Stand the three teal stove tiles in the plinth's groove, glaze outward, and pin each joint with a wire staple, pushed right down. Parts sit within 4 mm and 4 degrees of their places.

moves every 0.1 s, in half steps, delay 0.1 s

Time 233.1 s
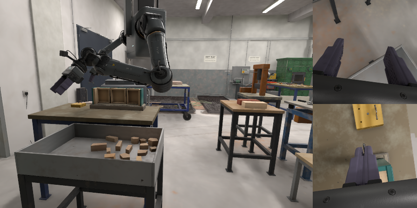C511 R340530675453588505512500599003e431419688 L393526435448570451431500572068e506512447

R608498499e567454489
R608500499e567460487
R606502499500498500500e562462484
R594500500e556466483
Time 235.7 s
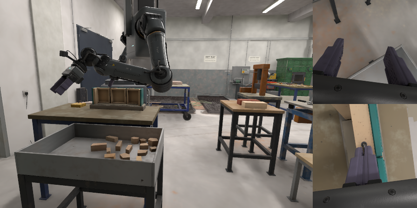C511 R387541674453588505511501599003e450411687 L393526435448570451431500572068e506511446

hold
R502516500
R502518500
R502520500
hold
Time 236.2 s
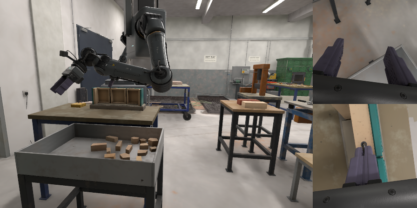C511 R387541674453588505511501599003e449412687 L393526435448570451431500572068e506511446

hold
R502510500
R502502500e502502500
R502498500e506500499
R500496500
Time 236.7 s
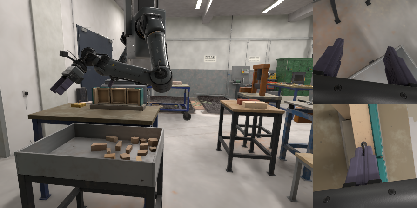C511 R387541674453588505511500599003e450412687 L393526435449570451431500572068e506512446

R500496500
hold
hold
R500504500
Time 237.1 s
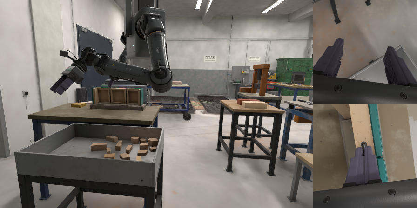C511 R387541674454589505511500599003e450412687 L393526435448570451431500572068e506512446

R500508500
hold
R500502500500500500511
hold
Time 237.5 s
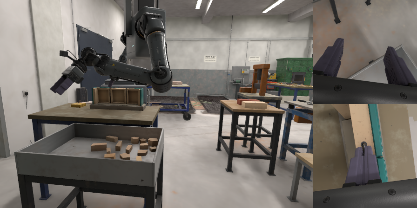C511 R387541674453588505511500599003e450412687 L393526435448570451431500572068e506512446

hold
hold
R500496500
R502478500
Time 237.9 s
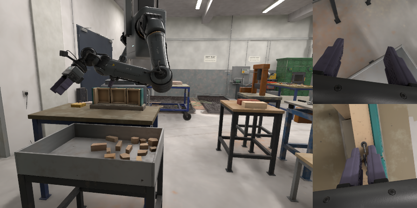C511 R387542674453588505511500599014e450412687 L393526435449570451431500572068e506512446

R496458503
R475452507
R449458508
R425480513e475510507
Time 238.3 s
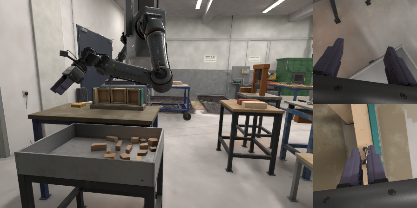C511 R385534675453588505511500599014e452406684 L393526435449570451431500572068e506512446

R407502516500500500514e455534517
R400512520
R400514520
R402514520
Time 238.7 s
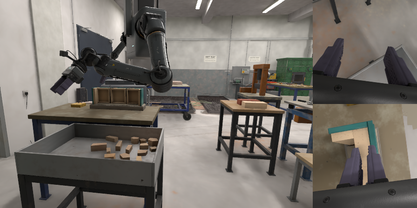C511 R363533679454588505511501599014e444412687 L393526435449570451431500572068e506512446

R404516517
R405524517
R408534518502502500500
R414548517
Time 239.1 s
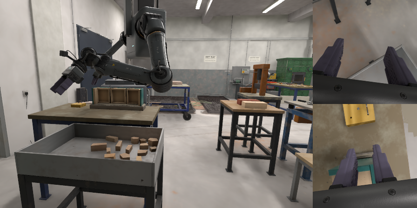C511 R344537683454588505511501599028e430422689 L393526435449570451431500572068e506512446

R422560516
R427566515
R429568514500500502500
R427570515
